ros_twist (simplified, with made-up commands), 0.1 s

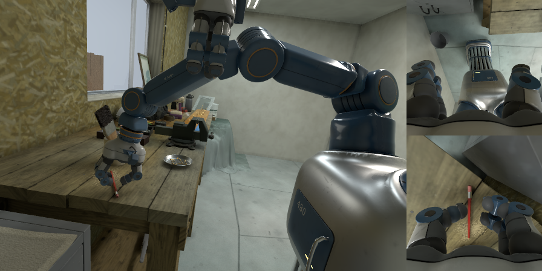R 662 -76 43, 21 13 -97, 81 53 24, 20, tips 0 -22 108, 15 20 110, -16 21 109. L 444 59 356, 0 0 -100, 0 -100 0, 115, tips 0 72 116, 15 -71 117, -15 -71 117. Camera 422 424 325, 4 -97 -24, -99 -7 13

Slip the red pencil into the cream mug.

right_twist: {linear: {x: 0.000, y: -0.004, z: -0.026}, angular: {x: 0.04, y: 0.00, z: -0.04}}
right_gripper: {position: 0.019}
right_thumb: {thumb_x: 0.000, thumb_y: 0.000, thumb_z: 0.000}
right_index: {index_x: 0.000, index_y: 0.000, index_z: 0.000}
right_middle: {middle_x: 0.000, middle_y: 0.000, middle_z: 0.000}
left_twist: {linear: {x: 0.000, y: 0.000, z: 0.000}, angular: {x: 0.00, y: 0.00, z: 0.00}}
left_gripper: {position: 0.115}
left_thumb: {thumb_x: 0.000, thumb_y: 0.000, thumb_z: 0.000}
left_index: {index_x: 0.000, index_y: 0.000, index_z: 0.000}
left_middle: {middle_x: 0.000, middle_y: 0.000, middle_z: 0.000}
